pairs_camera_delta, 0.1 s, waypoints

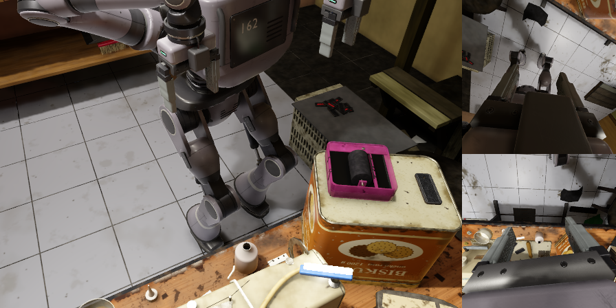R -76 -117 737, 1 70 71, 77 -45 44, 90. L 235 -242 831, 1 72 69, -76 46 -47, 71. Camera 1530, -1 -71 -71

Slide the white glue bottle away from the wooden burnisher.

R: position x=+6 y=+13 z=-5 rotation rx=+1.6 ry=+7.4 rz=+7.4 grip=-21 | L: position x=-6 y=+16 z=+0 rotation rx=-4.5 ry=+2.5 rz=+1.1 grip=-8
